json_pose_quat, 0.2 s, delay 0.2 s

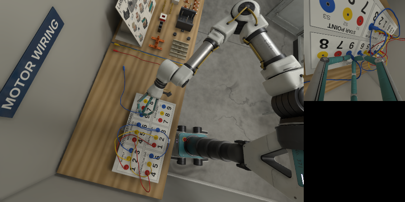R 538 -183 83, 32 59 -74, 31 67 67, 10, tips 0 -20 200, 8 2 197, -7 2 197. Base. Camera 565 -60 847, -10 -25 -96, -99 -7 12
{"arm": {"position": [0.538, -0.183, 0.083], "rotation": [0.096, 0.204, 0.910, 0.348], "gripper": 0.010, "thumb": [0.000, -0.020, 0.200], "index": [0.008, 0.002, 0.197], "middle": [-0.007, 0.002, 0.197]}, "base": [0.000, 0.000, 0.000]}

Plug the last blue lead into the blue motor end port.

{"arm": {"position": [0.534, -0.187, 0.064], "rotation": [0.082, 0.224, 0.918, 0.316], "gripper": 0.011, "index": [-0.008, -0.002, 0.191], "middle": [0.009, 0.000, 0.191]}}
